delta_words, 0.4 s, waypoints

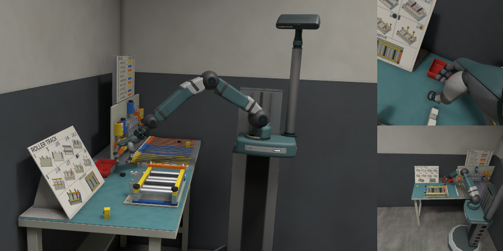R -299 548 1844, -7 93 -35, -98 0 21, 38, tips 15 20 124, 24 73 126, 6 73 125. Base. Camera 628, 1 19 98, 100 -4 0

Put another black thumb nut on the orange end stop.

R down 61 near 1 tipaway 0t500500500i500499500m500500500 B500500500
